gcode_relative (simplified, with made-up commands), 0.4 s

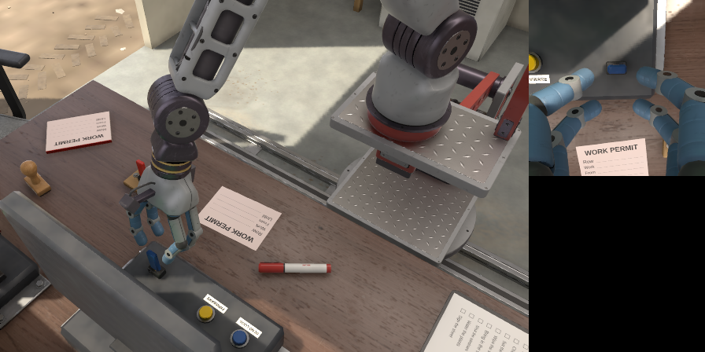R 850 -182 126, 32 -2 -95, 1 -100 2, 40, tips 18 -29 147, 18 27 147, -18 25 147, -18 -25 146. Camera 1105 219 802, -53 -39 -75, -59 80 0

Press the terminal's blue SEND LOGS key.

G91 G1 X0.0 Y42.3 Z29.6 A0.3 B-0.5 C0.0 S28.3
M100 (thumb) 0.1 5.9 -0.1
M100 (index) 0.0 -4.7 -0.1
M100 (middle) 0.0 -7.8 0.3
M100 (ring) 0.0 6.7 1.0
